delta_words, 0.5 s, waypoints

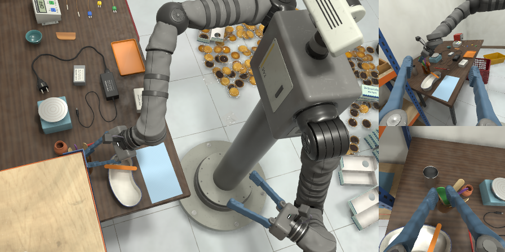R -139 1170 444, -76 63 -18, -42 -25 87, 17. L 314 1012 320, -77 7 63, 61 34 71, 123. Camera 1330, 14 89 44, 99 -16 0

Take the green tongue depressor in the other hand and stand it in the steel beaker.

R right 8 up 118 away 1 tipnear 9 cw 4 tipright 7 close 3 L left 73 up 3 away 5 tipaway 21 cw 1 tipright 19 close 16
